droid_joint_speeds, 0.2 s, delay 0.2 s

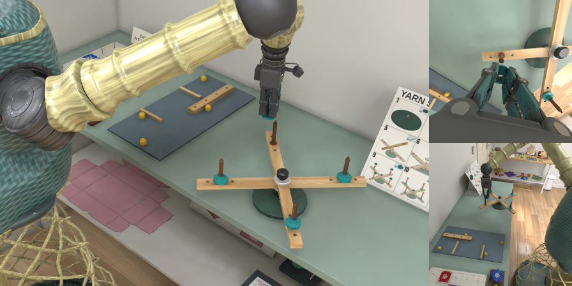R joints 129 35 35 106 -63 -56 -78, 731 -222 205, 0 0 -100, -81 -58 0, 19. Torso joints 688. Base. Camera -237 -1224 1109, 49 63 -60, 80 -59 2

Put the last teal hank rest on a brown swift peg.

[-0.05, 0.01, -0.01, -0.07, 0.00, 0.01, -0.06, 1.00, 0.000, 0.000, 0.000, 0.00]
